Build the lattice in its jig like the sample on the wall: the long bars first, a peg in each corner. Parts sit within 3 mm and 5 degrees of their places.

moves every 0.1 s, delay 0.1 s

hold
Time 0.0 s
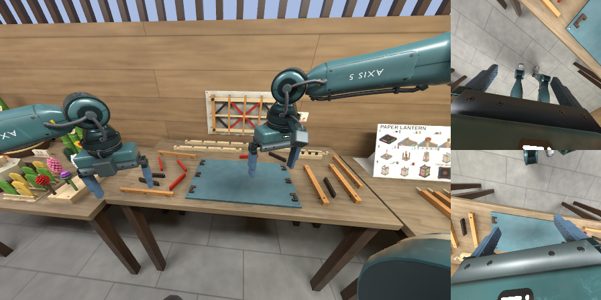C532 R530568332500600501404500471110e594498295 L432578323500600500596500529110e383530267 E483532

E510504
E532515
E556526
E567531
E556526
hold
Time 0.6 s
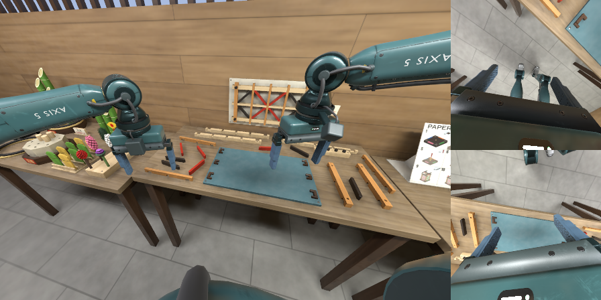C538 R551566324500600501400500492110e606496274 L453576336500600500600500508110e393528291 E495538

hold
hold
hold
hold
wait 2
B503499498
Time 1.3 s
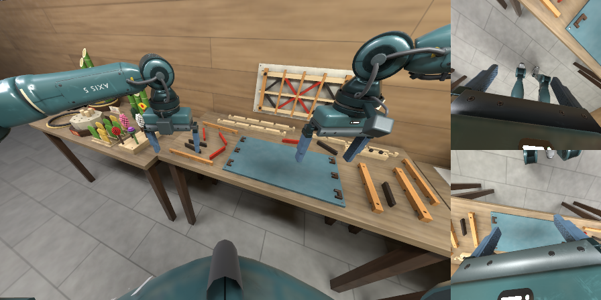C540 R558565319500600501400500500110e609495266 L462576339500600500600500500110e399527299 E500540

B511497494
B522494489
B533491483
B543488478
B551485474
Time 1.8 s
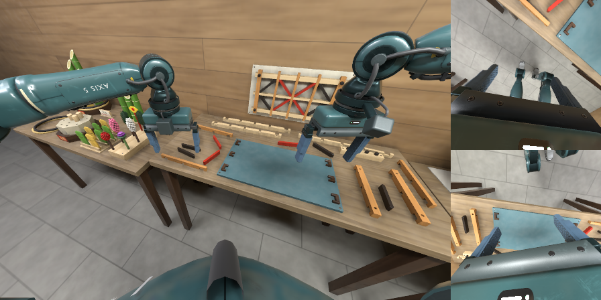C540 R558565319500600501400500500110e610495266 L462576339500600500600500500110e399527300 E500540

B557483470
B562481467
B565480466
B566480466
B565481466
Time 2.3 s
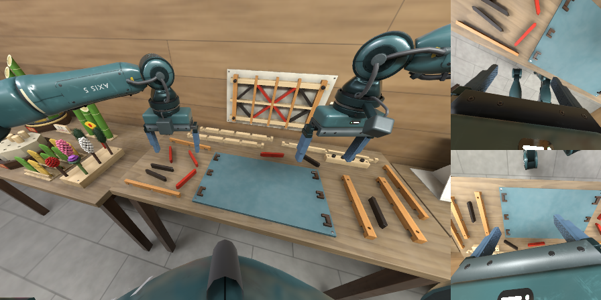C540 R558565319500600501400500500110e609495266 L462576339500600500600500500110e399527299 E500540

B562482467
B557483470
B551485473
B543487478
B534490482
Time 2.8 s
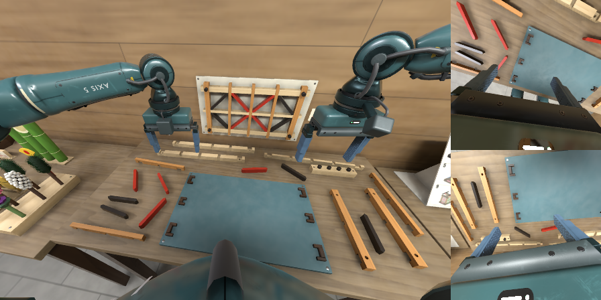C540 R558566319500600500400500500110e609495265 L462576339499600500600501500110e398527299 E500540

B523494488
B511497494
hold
hold
hold
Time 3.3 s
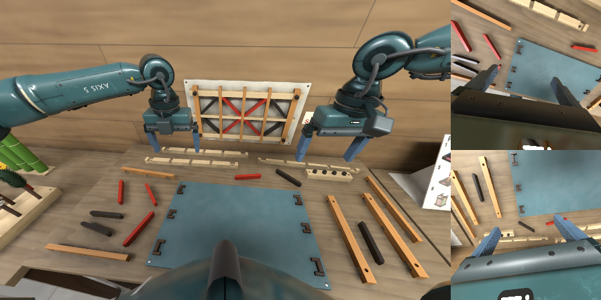C540 R558565319500600501400500500110e609495266 L462576339500600500600500500110e399527300 E500540

hold
hold
hold
hold
R500503500 L500503500
R500509500e500509500 L500509500e500509500
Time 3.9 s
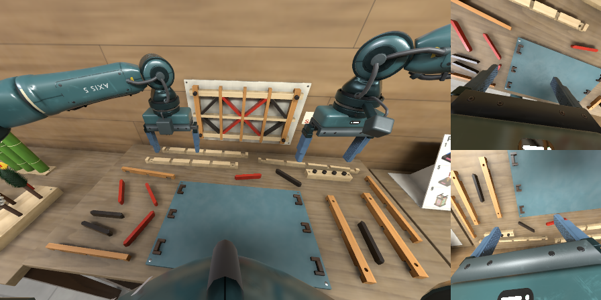C540 R558565319500600501400500500110e609495266 L462576339500600500600500500110e398527299 E500540

R500517500e500518500 L500517500e500518500
R500524500e500523500 L500524500e500523500
R500528500e500523501 L500528500e500524500
R500526500e500523501 L500526500e500524500
R500522500e500522500 L500522500e500523500
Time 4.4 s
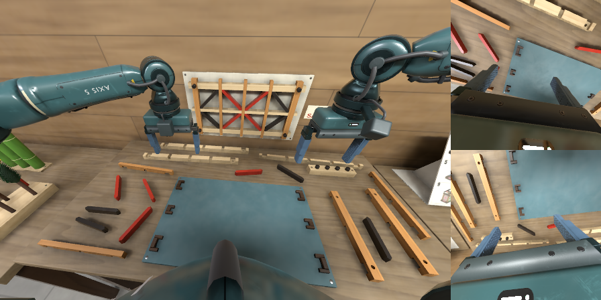C540 R558567319500600501400500500110e609496266 L462578339500600500600500500110e398529299 E500540

R500520500e500522500 L500520500e500522500
R500518500e500521499 L500518500e500520500
R500511500e500516498 L500511500e501514500
hold
R500499500 L500499500
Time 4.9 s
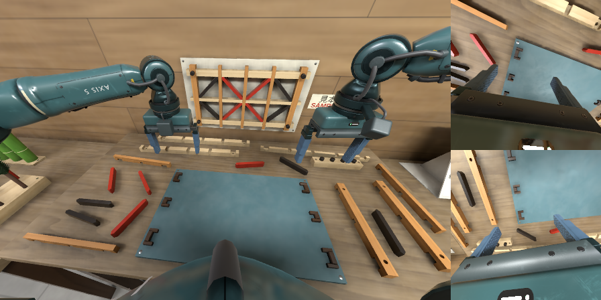C540 R558565319500600501400500500110e609495265 L462576339500600500600500500110e399527299 E500540

hold
hold
hold
R501500500
R503499501500501500500
R507498502501504500500
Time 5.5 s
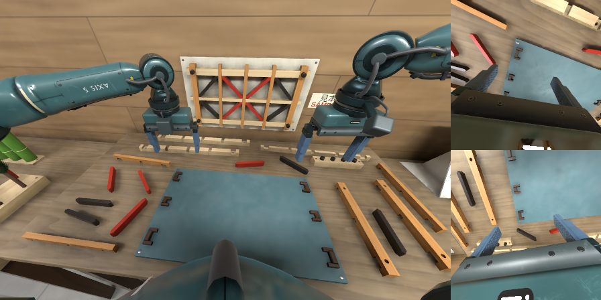C540 R558565319500600501400500500110e610495265 L462576339500600500600500500110e399527299 E500540

R512496503502507500500
R518494504503509500500e506500488
R523493505503511500500e507500486
R527492505503513500500e509502483
R532491505504516500500e511504481
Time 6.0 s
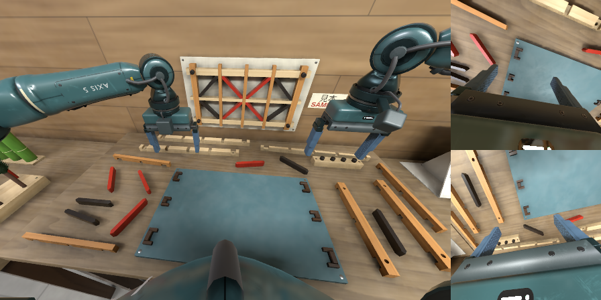C540 R567562321500600505401500515110e613496259 L462576339500600500600500500110e399527299 E500540

R535491504504518501500e512506478
R538491502504520502500e513508476
R541493500504521503500e514511475
R543494498504522504500e515513474
R543497497503523505500e515517475
